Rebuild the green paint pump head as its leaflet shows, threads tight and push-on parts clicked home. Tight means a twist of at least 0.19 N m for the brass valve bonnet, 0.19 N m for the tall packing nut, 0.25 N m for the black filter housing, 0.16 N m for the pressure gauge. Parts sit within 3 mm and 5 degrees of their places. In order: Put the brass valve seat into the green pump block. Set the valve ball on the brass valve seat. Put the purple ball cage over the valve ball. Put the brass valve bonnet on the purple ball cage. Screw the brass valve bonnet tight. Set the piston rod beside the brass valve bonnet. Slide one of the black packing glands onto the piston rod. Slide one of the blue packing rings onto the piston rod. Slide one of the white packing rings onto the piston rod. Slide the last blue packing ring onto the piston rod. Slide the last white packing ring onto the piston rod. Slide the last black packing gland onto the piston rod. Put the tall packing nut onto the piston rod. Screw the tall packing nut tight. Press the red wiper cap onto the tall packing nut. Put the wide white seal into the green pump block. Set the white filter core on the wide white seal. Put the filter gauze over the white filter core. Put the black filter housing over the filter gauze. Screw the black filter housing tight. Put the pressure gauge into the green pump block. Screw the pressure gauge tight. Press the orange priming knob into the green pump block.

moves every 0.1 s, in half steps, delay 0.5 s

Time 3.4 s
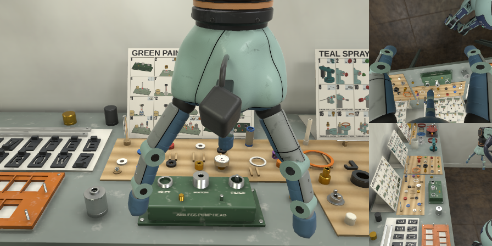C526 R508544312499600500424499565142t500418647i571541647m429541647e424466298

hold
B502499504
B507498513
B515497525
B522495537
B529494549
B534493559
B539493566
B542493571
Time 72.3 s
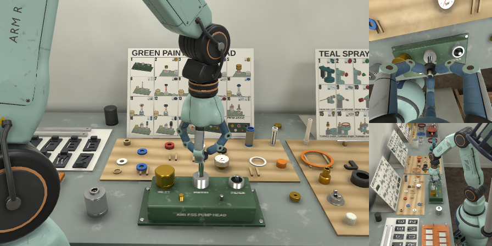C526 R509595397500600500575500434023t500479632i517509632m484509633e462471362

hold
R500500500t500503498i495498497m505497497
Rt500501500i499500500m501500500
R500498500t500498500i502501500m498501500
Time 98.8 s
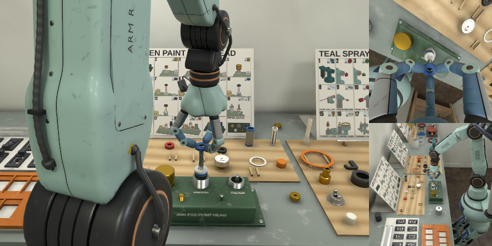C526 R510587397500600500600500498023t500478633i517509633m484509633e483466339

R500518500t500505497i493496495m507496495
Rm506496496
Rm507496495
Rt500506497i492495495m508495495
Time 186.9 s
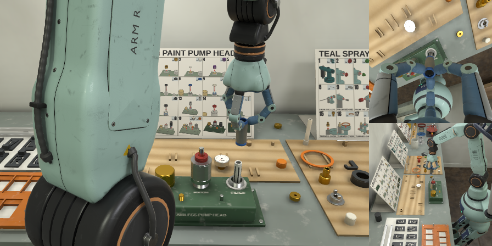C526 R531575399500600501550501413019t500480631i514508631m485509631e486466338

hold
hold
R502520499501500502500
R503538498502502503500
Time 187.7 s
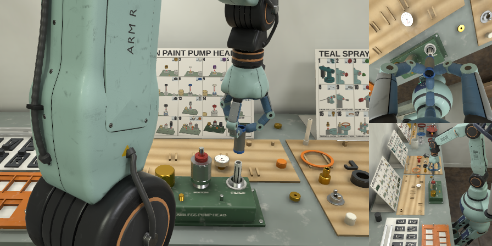C526 R530577397500600500550500413019t500480632i514508631m484508631e486466338

R500504500500528500500
R500504500502528499500
R500506500502532499500
R499506498500534500500
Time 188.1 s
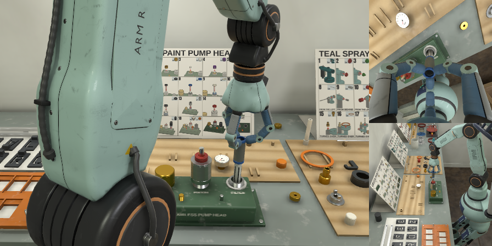C526 R531583397499600501542501409019t500480632i514508631m484508631e488468342

R497502499500522500500i494495496
hold
R500500500
hold
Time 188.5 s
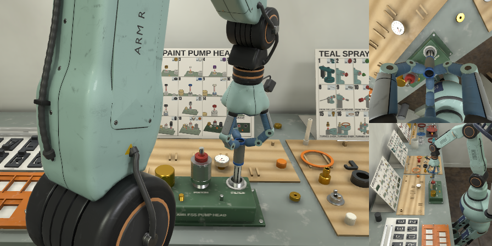C526 R531584397499600501518502402019t500480632i514508631m484508631e489468342

R500502500
R500518500500502500500
R500536500
R501550502500502500500
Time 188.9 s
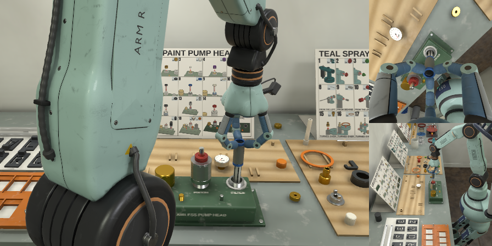C526 R530585397499600501508501400019t500480632i514507631m484508631e489468342

R501556502
R500548500
R499532498
R499514498
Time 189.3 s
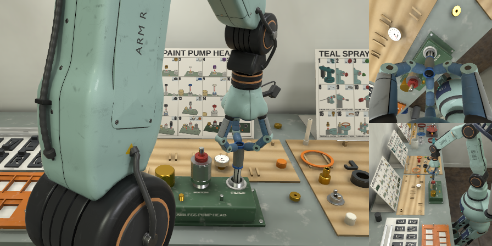C526 R530589396499600501507501400019t500480632i514507631m484508631e490469344

hold
R500502500
hold
hold
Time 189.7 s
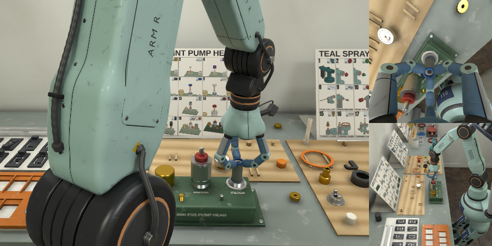C526 R530599397499600501507501400019t500480632i514507631m484508631e494471350

R500500500t500504498i495497497m506496496
Rt500501499i498499499m502499499
R500498500t500499500i501500500m499500500
R498494501t500497500i503502500m497502500
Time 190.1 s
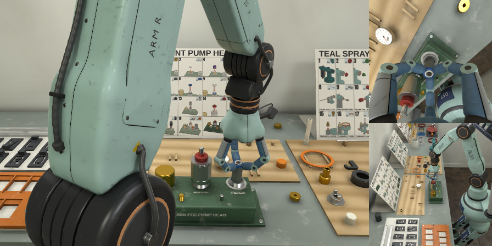C526 R530599396499600501507501400019t500480632i514507631m484508631e494472350

R494474501t500497500
R487450505
R479426508t500501500i503502500m499501500
R473414509497500499500t500501501i503502501m499501501
R476424507m499501501
R482444506i502502501m499501501
R492472502
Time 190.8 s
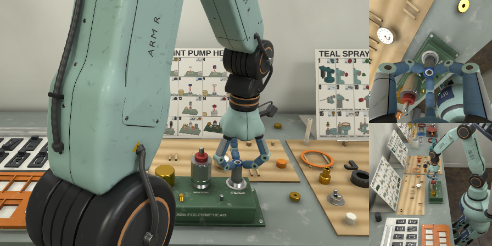C526 R530597397499600501507501400025t500477632i516508632m482509631e493471349

R499490503
hold
hold
hold
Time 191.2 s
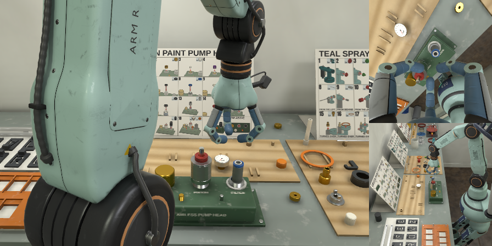C526 R525580398500600501507501400028t500477632i519510632m481510632e485466339

B501503500
B502509500
B503516500
B503523500
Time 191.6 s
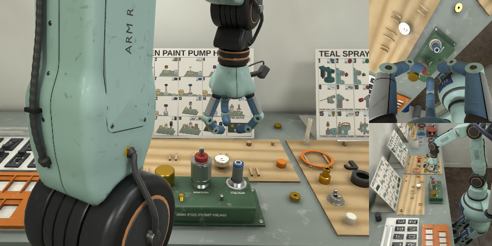C526 R524576399500600500507500400029t500477633i520511633m481511632e484466337

B504528500
R497500499 B505531499
B506533499
B506533500
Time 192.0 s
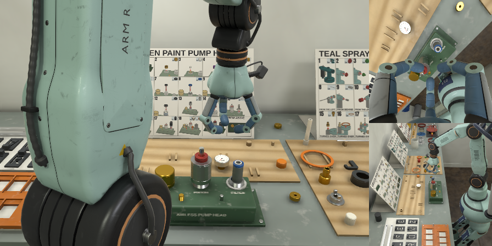C526 R521576399500600500507500400029t500477633i520511633m481511632e481466338

B506533500
B506532500
B505528500
B504524500
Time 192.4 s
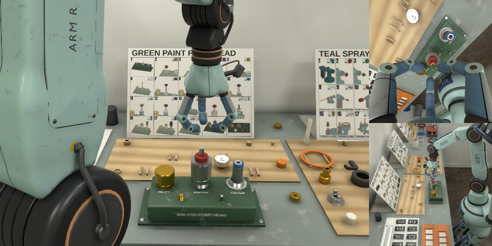C526 R507576402500600500507500400029t500477633i520511633m481511632e467466340

B503519499
B502513499
B501507500
hold
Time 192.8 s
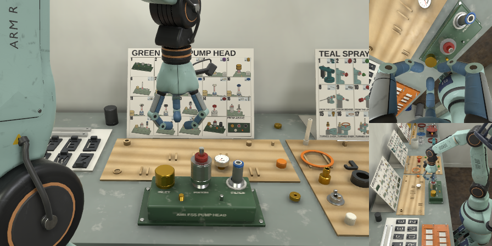C526 R494576404500600500507500400029t500477633i520511633m481511632e457466343

hold
hold
hold
R497496502500498500500t500499500m499501500
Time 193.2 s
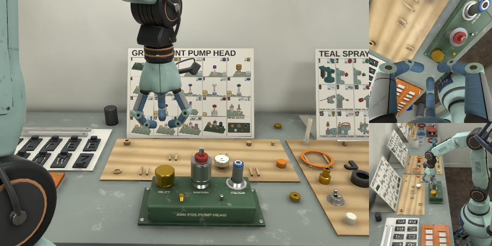C526 R487576406500600500506500400029t500477633i520511633m481511632e448466344

R488480516501486497500t500490501i511506504m489507504
R476462535502472496500t500487507i515509511m484510511
R455460558504466495500t500485510i514508510
R441466578504466495500
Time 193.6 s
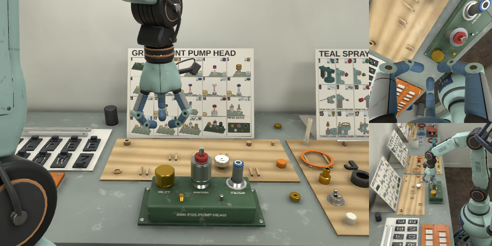C526 R487576406500600500507500400029t500477633i520511633m481511632e447466344

R438470587504466495500t500495504
R438474587504466495500t500497502
R436476588502466496500t500499500
R434476589501466495500t500500499
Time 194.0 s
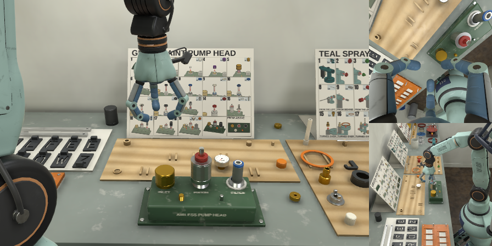C526 R482570413502600502524501403058t500465639i533519641m467519641e446466343

R437478590503466494500t500500499
R440480591503466494500t500499500
R444482595503468494500
R449486599501466495500
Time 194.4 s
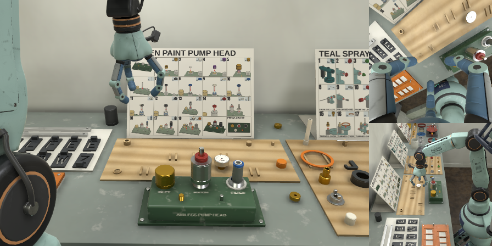C526 R469564429506600505545502411065t500460644i535520643m465521643e445467348

R454492601501466495500
R460496602503466494500
R464500605502468492500
R465502606502468492500
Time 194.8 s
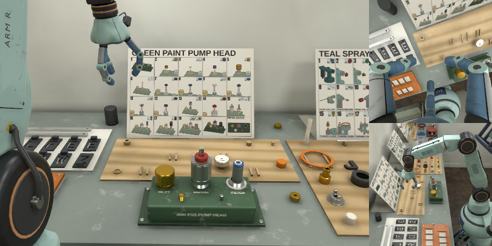C526 R454559452510599508569499427066t500459643i535520643m465521643e443473364

R467512602502466492500
R470526599500468493500
R476556581501480495500
R482586561502492496500
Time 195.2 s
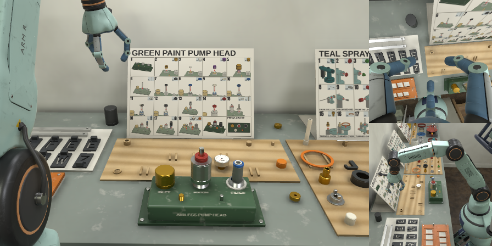C526 R444558475513599511585495447066t500459643i535520643m465521643e440484382

R487602542502496499500
R493608527
R497612518
R499610510
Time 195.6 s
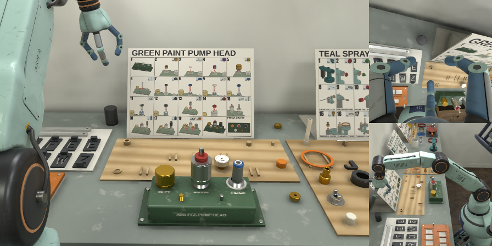C526 R438562493515598513594491466066t500459643i535520643m465521643e436499396

R499592505
R499568503
R500538500
hold
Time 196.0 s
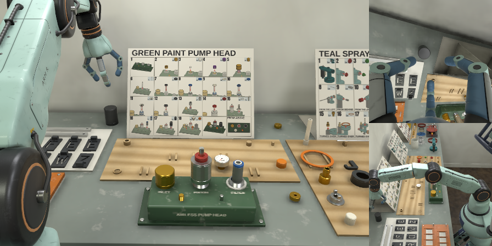C526 R435587502515598514594490468066t500459643i535520643m465521643e434517407

R502500499
hold
hold
hold
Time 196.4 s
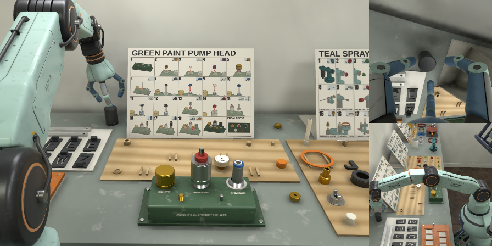C526 R435602503515598514594490468066t500459643i535520643m465521643e434522409

hold
R499516503t500505495i496498494m504497494
R499534503t500505494
R501542502t500505494i496498494m504498494
R500540500t500503496i496498494m504498494
R500534500i496498495m504498495
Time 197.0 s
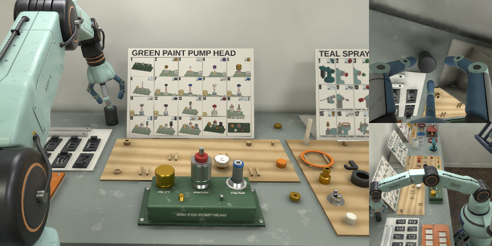C526 R435603503515598514594490468066t500459643i535520643m465521643e434522409

R500524500i496498496m504498496
R500512500t500501498i496498498m504498498
Rt500502497i496498500m504498500
R500502500t500504497i496497500m504497500
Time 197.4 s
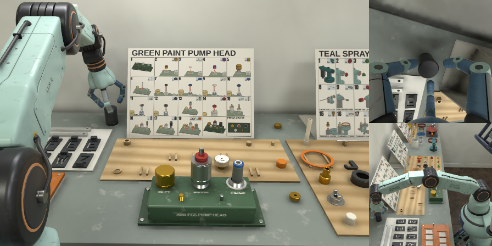C526 R435608503515598514594490468056t500464638i531518638m469518638e434525410

Rt500504499i496497500m500499500
R500502500t500504500i500499500m499500500
R500502500t500501500i497498498m504498498
R500504500t500504499i492496496m510495496
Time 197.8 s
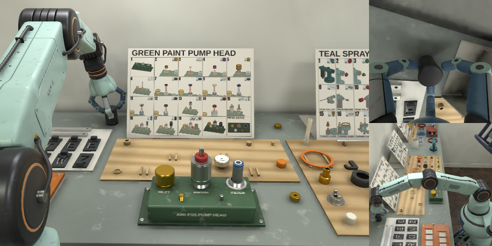C526 R435614503515598514594490468047t500466635i526515632m474515632e434527411

Rt500508497i487493493m514492493
R500504500t500509497i487493493m514492493
hold
hold
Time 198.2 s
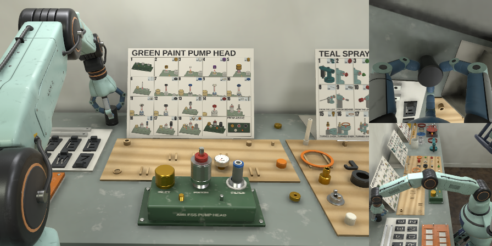C526 R435614503515598515594490468043t500469633i524514633m474515633e434527411

R500474500m513492493
R500442500
R501410497t500507497i489495495m512493494
R502394492i491496496m511494494
R504388486t500508496i490495495m512494493
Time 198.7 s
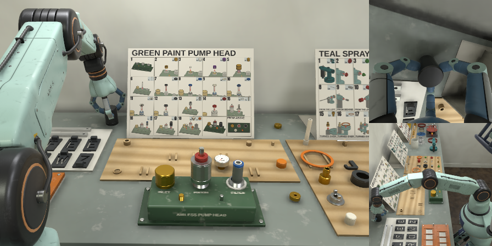C526 R435615503515598514594490468040t500470633i523513632m476514632e434527411

R506390483t500509496i489494494m514493492
R508394474
R510398462
R515410443
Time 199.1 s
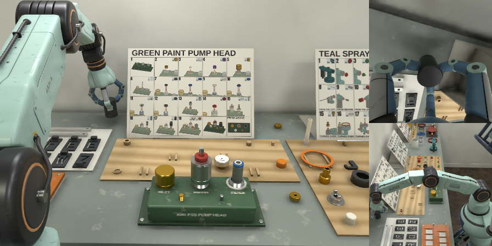C526 R435600502515598515594490468040t500470633i522513632m476513633e434519408

R521426425
R525444411
R527460403
R528466398
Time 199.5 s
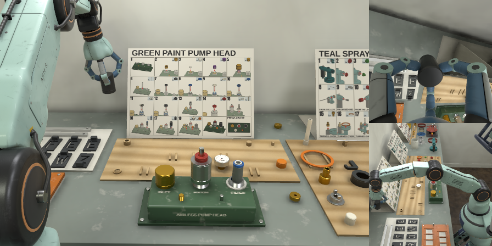C526 R437577498515598515594490468039t500470633i522513632m476514633e435505401

R530468397
R530466397t500509495i488495495
R528466398
R528468398
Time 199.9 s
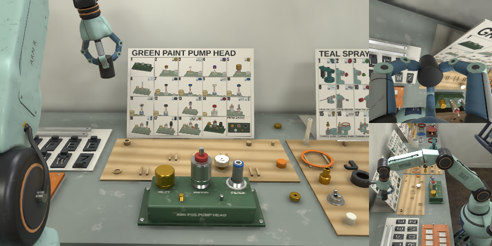C526 R441562481515598515594490468039t500470633i522513632m476514633e438485383

R529468400
R528466398497502499500
R528466398497504499500
R528468398498506501500
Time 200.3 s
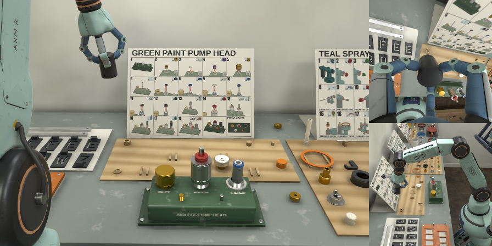C526 R448555459515598515594491468039t500470633i522513632m476514633e441472361

R531468399498508501500
R537468400497510499500
R544470405497510499500
R561474418497508499500
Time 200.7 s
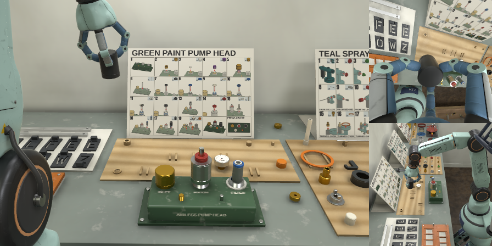C526 R454549439515598515594490468039t500470633i522513632m476514633e442466345

R580480435497508499500
R597488455497508499500
R607492473499508498500
R611498484499508498500
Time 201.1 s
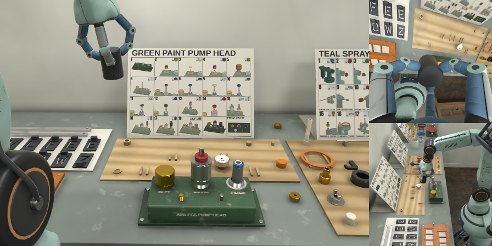C526 R461542417515598514592491463039t500470633i522513632m476514633e440463323

R611500488499508498500
R614500489498510497500
R615500491498510497500
R611512491499508498500
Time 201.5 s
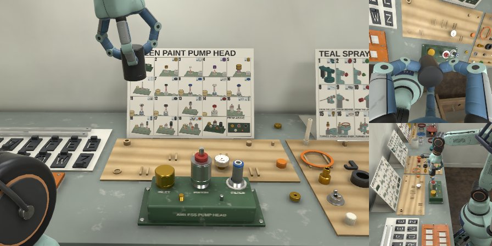C526 R481537402516598513590491457039t500470633i522513632m476514633e432464318

R603528491499508498500
R584556493501508497500i489495496m513492492
R564584495501508497500
R545602497499508498500
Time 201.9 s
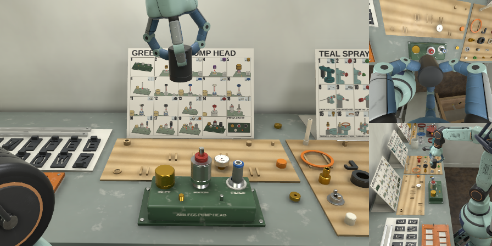C526 R502537400516598512587491452039t500470633i522513632m476514633e435463327

R529608497499508498500
R518608499501508497500
R512606500501506497500
R505592501
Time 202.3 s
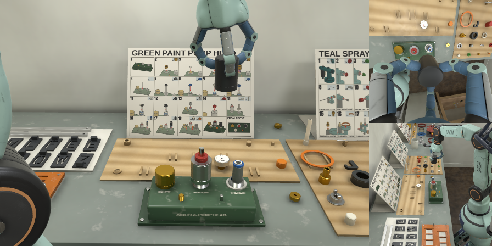C526 R523544398517598511584491447039t500470633i522513632m476514633e445465338

R503572501500502500500
R500540500
R500512500
hold
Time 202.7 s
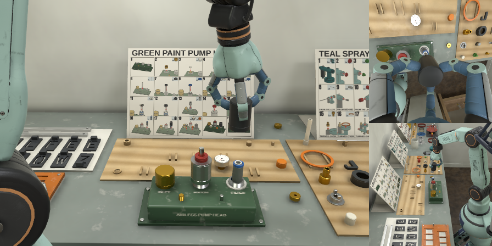C526 R530567397518598510581491442040t500470633i523513633m476514633e455467345

hold
hold
hold
hold
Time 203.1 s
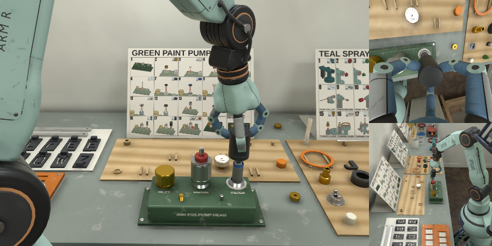C526 R531582397518598509580490440040t500470633i523513633m476514633e461470350

R500514500498500501500i488496495
R500526500
R501524502498500501500
R500516500
R500520500
R500528500
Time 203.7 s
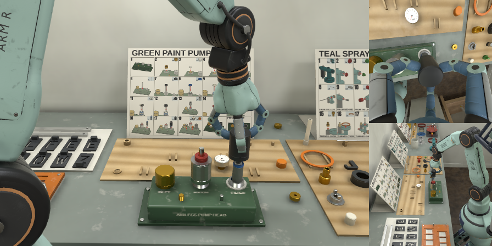C526 R530583397518598509580490440040t500470633i523513633m476514633e462470351

R500540500
R500550500
R500542500
R499526498500502500500
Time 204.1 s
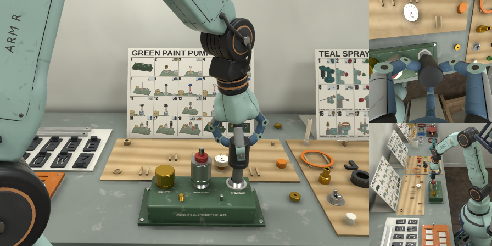C526 R531588397518598508580490440040t500470633i522514633m476514633e464471353

R499512498500516500500
R500504500501530502500
R500502500501536502500
R500502500500534500500
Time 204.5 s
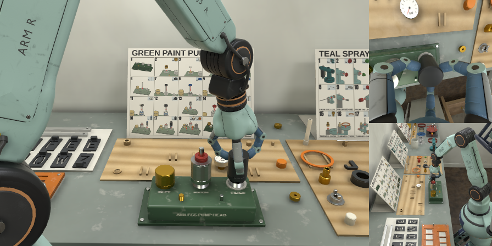C526 R531598397518598508580490440040t500470633i522514633m476514633e469475357

R498502501502522499500
hold
R500502500500502500500
hold
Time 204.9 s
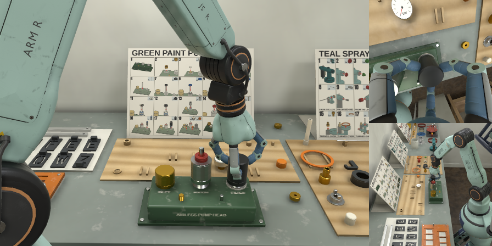C526 R531599397518598505570491429040t500470632i523514633m476514633e470475358

hold
Rt500507497i491496496m510494495
Rt500502499i497499499m504498499
R500500500t500499500i501500500m499500500
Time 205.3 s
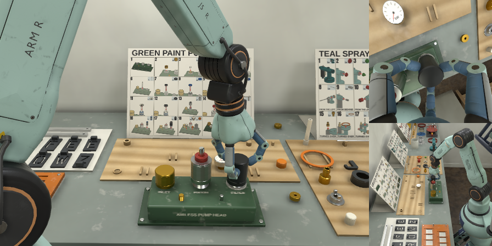C526 R531599397519598503560491421040t500470632i523514633m477514632e470475359

R500498500499500503500t500497500i502501500m497502500
R500498500499500510500t500495502i504502500m496503501
R498496501498500520500t500495503i507504503m494503503
R498492501496500525500t500498502m496502503
R501490502497500523500i503502502
R501494502499500514500
hold
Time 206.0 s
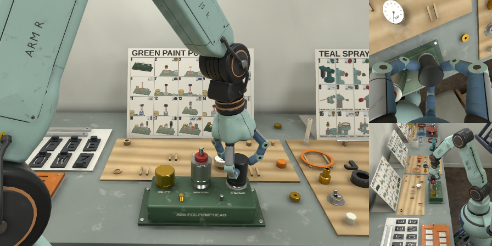C526 R531599397516599502560492421045t500468633i525515633m474516633e471476359

hold
hold
hold
hold
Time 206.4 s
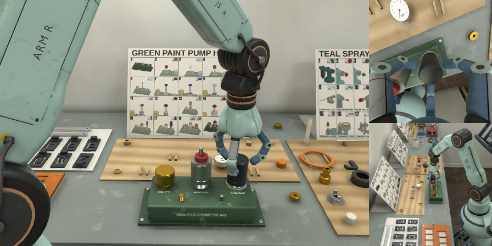C526 R530597397502600500561499421054t500465635i530518636m470518636e474478360

hold
Rt500502499i499499500m501499500
R500498500t500505498i495497498m505497498
Rt500502498i499499499m501499499
R500494500t500504498i495497498m505497498
R500484500t500506497i491495496m509495496
R500474500t500509496i487493494m512493494
R501476497t500497501i502501499m497501499
